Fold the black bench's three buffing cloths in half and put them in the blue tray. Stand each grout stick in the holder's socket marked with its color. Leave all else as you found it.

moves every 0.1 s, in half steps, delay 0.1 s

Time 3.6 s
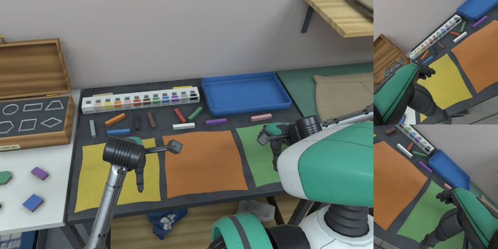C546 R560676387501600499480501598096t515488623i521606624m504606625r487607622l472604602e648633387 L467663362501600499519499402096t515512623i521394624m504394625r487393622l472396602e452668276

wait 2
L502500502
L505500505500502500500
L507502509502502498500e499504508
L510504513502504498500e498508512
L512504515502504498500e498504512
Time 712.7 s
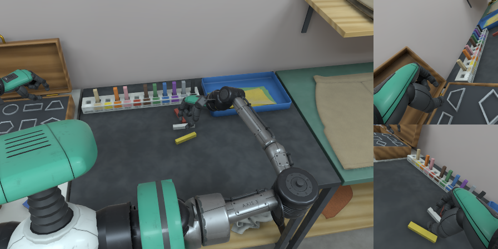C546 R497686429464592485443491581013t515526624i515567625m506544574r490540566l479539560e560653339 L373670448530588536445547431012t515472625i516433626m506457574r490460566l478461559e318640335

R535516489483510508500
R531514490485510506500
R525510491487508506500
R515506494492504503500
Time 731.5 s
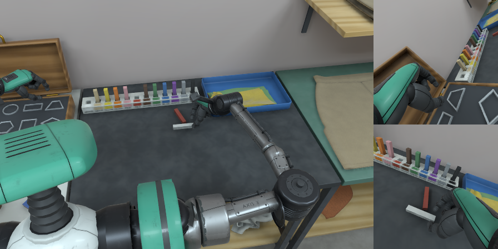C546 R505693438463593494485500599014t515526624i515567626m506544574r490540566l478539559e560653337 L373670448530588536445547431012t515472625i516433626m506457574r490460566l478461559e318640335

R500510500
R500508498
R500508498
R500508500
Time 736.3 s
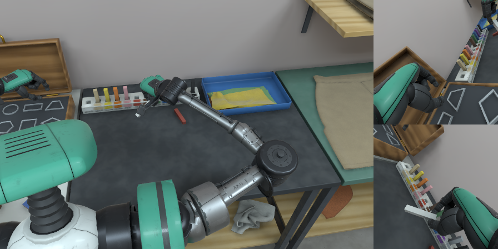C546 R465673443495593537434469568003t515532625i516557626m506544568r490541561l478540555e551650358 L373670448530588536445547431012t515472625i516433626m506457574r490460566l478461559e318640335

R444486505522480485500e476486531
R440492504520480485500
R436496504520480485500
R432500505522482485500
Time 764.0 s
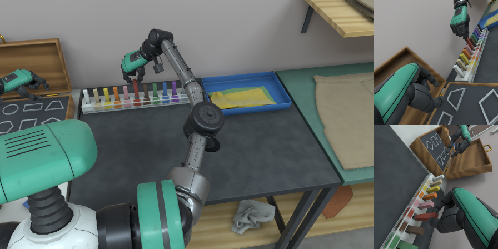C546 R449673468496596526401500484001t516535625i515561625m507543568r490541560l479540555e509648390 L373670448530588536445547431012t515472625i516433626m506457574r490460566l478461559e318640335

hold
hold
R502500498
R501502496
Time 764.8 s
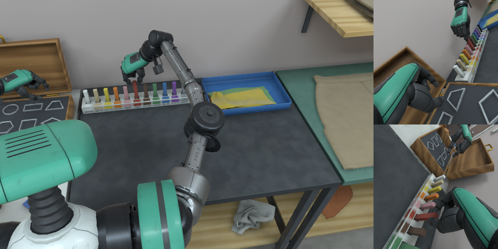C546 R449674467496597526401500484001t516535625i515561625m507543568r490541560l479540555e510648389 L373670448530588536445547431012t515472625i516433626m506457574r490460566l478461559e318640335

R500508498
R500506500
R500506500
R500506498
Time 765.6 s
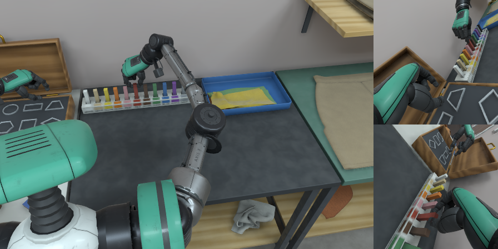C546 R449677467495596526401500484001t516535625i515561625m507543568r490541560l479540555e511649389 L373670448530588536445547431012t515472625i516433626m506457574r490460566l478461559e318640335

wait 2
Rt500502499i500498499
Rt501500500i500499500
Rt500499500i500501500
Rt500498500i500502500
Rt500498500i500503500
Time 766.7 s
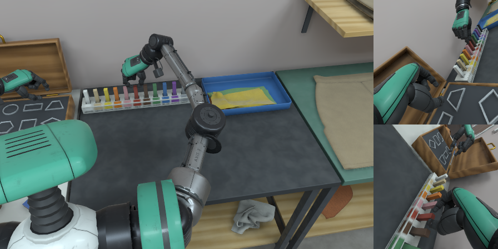C546 R449677467495596526401500484008t516531625i516565625m507543569r490541561l479540555e511649389 L373670448530588536445547431012t515472625i516433626m506457574r490460566l478461559e318640335

Rm500500502r500500502
Rm499500502r500500502
Rm499500502r500500502l501500501
Rm500500502
Rm500500502r500499501
Rr500499501l500500501
hold
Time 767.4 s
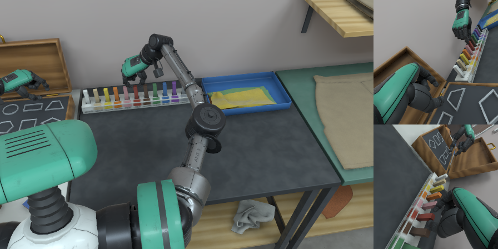C546 R449677467495596526401500484011t515528624i515565625m506543574r490540566l479539560e511649389 L373670448530588536445547431012t515472625i516433626m506457574r490460566l478461559e318640335

hold
R501494496 L501496492t500505500i500496500
R501486494 L502494484500498500500t500511500i500490500
R501480492 L503494479498496500500t500515500i500486500
R501480490 L503492477t500517500i499484500
R502480488 L503492475498498502500t500514499i499487499
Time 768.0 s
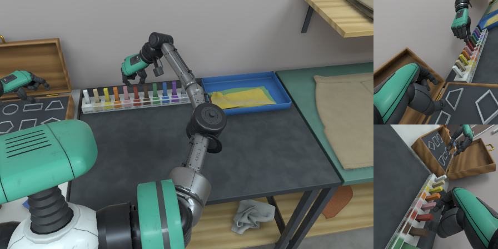C546 R449674466495596526401500484011t515528624i515565625m506543574r490540566l479539560e512648389 L374669445529589536446546430027t515482625i516424626m506457574r490460566l478461559e317639333

R504478487 L503492473498496502500
R508478481499508504500 L504490471498496502500
R511478476497516506500t500497500i500503500 L504490469498496500500t500501500i500499500
R516480472497524508500t500491500i500509500 L506488469498496500500e495482474
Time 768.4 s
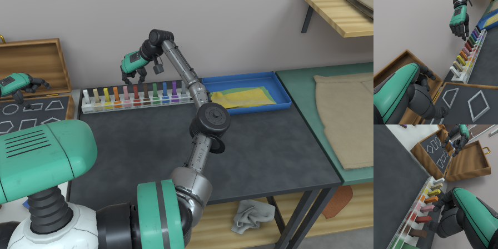C546 R450670463495596526401499487011t515528624i515565625m506543574r490540566l479539560e516647388 L374668439527589536447545428047t515496624i515411625m506457574r490460566l478461559e315637328

R518478471497528510500t500486500i500514500 L506490469498496502500
R522478467495530511500t500483500i500516500 L506490469498496502500
R522480465495532511500t500484500i500515500 L504490471498496502500
R522480467496534513500e555494460 L502490471498496502500
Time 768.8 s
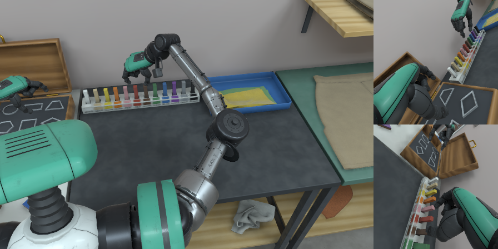C546 R455666457494597524401492507031t515515624i515579626m506544574r490540566l479539560e527648382 L375666433525590536449544426047t515496624i515411625m506457574r490460566l478461559e314634322

R522482467496534513500 L504492471496496501500e491508481
R522484465496532513500 L504494471496496501500e489516481
R522488465495530511500 L502496471498496502500e491512481
R526494464495528511500 L504494471498496502500e491514481
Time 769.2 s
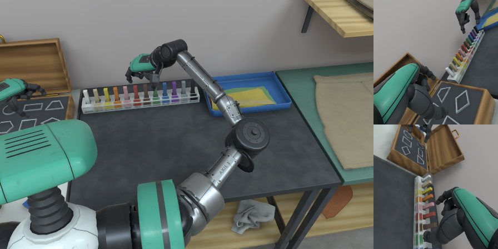C546 R459662450492597524407484533047t515504624i515589626m506544574r490540566l479539560e539647373 L376664426523591535451542423047t515496624i515411625m506457574r490460566l478461559e312635318

R529498462495528511500 L504492471498496500500e494510483
R531502460495528509500 L504496469498496500500
R531500460495528509500 L504494469498496502500
R533502459495528509500 L504496469498496502500
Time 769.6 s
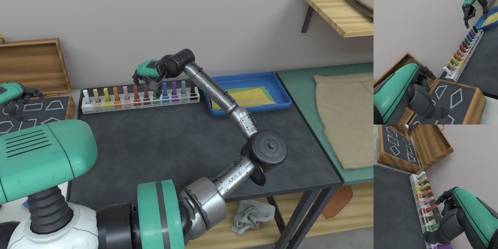C546 R466661442490597523418479553047t515504624i515589626m506544574r490540566l479539560e548648363 L377663420521591535453541421047t515496624i515411625m506457574r490460566l478461559e310638313

R533502459495528509500 L504494471498496500500
R533502459497526508500 L505496473498496500500
R533502459497526508500 L505496473498496502500
R532502464495524509500 L505496473498496502500
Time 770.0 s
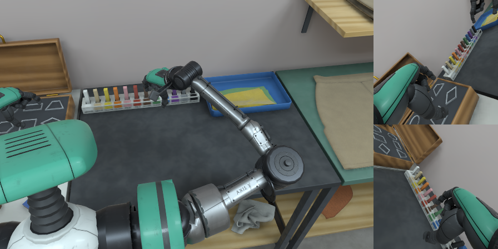C546 R474661432488597523434475571047t515504624i515589626m506544574r490540566l479539560e556650349 L378662413519592534456539419047t515496624i515411625m506457574r490460566l478461559e309639308

R528502468495522507500 L503496477
R522502471497518506500 L502498482498498500500
R519500477499516504500 L502498484e497512494
R512500486498508502500 L501498490498498500500e498510498
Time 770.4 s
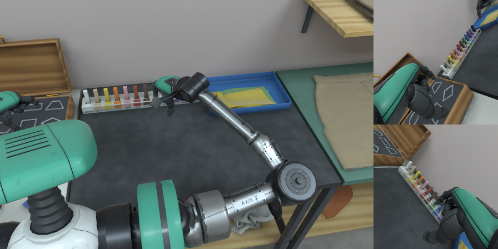C546 R479662426487597522447474581047t515504624i515589626m506544574r490540566l479539560e559651342 L378661409518592534457538418047t515496624i515411625m506457574r490460566l478461559e309641306

hold
hold
hold
hold
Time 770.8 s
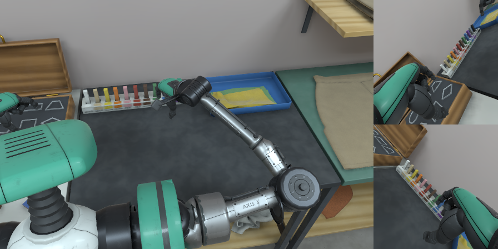C546 R481662424486597522450474583047t515504624i515589626m506544574r490540566l479539560e560651339 L378661408517593533458538417047t515496624i515411625m506457574r490460566l478461559e308642306

hold
hold
hold
hold
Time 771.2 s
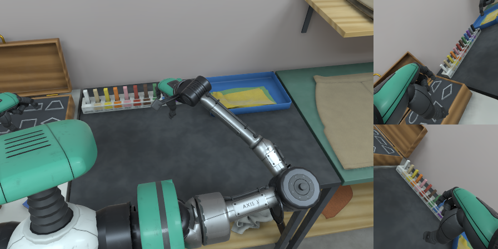C546 R481662424486597522450474583047t515504624i515589626m506544574r490540566l479539560e560651339 L378661408517593533458537417047t515496624i515411625m506457574r490460566l478461559e308642306

hold
hold
hold
hold
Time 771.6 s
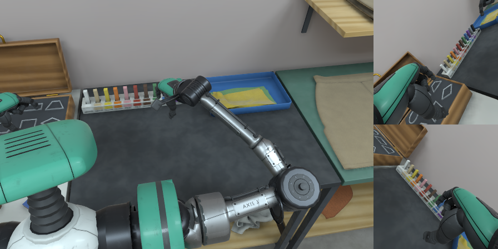C546 R481662424486597522450474583047t515504624i515589626m506544574r490540566l479539560e560651339 L378661408517593533458537417047t515496624i515411625m506457574r490460566l478461559e308642306

done
